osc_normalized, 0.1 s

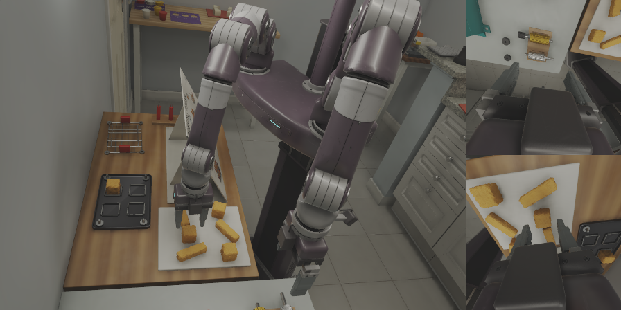R 408 107 85, 0 -1 -100, 94 -34 0, 54. L 344 405 226, -1 0 -100, -40 -92 1, 94. Base. Camera 753 642 822, -51 -61 -61, -83 54 15

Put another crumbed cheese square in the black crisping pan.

[-0.003, -0.001, -0.018, 0.000, 0.000, 0.000, -0.15, 0.000, 0.000, 0.000, 0.000, 0.000, 0.000, -1.00, 0.000, 0.000, 0.000]
